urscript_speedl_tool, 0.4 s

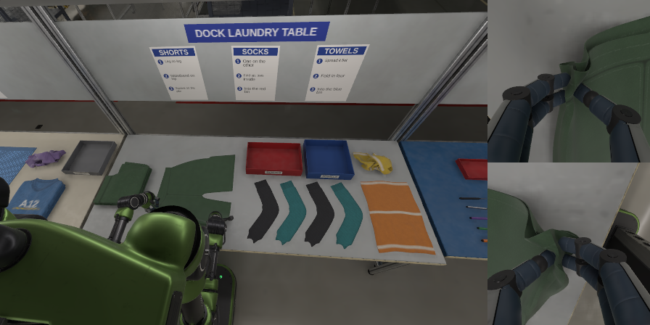R -184 1142 348, 1 100 0, 27 0 -96, 0, tips 0 -18 143, 12 -3 144, -12 -3 144. L -576 1182 485, 0 100 0, 42 0 91, 1, tips 0 12 146, 12 -6 146, -12 -7 147. Base. Camera 1248, -4 83 55, 100 5 0

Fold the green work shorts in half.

speedl(in_tool([-0.001, 0.002, -0.107, 0.00, 0.00, 0.00]), a=5) # right
rq_move(255) # right
set_thumb([0.000, 0.000, 0.000]) # right
set_index([0.000, 0.000, 0.000]) # right
set_middle([0.000, 0.000, 0.000]) # right
speedl(in_tool([-0.010, -0.028, -0.054, 0.00, 0.00, 0.00]), a=5) # left
rq_move(255) # left
set_thumb([0.000, 0.000, 0.000]) # left
set_index([0.000, 0.000, 0.000]) # left
set_middle([0.000, 0.000, 0.000]) # left
set_base([0.000, 0.000, 0.000])
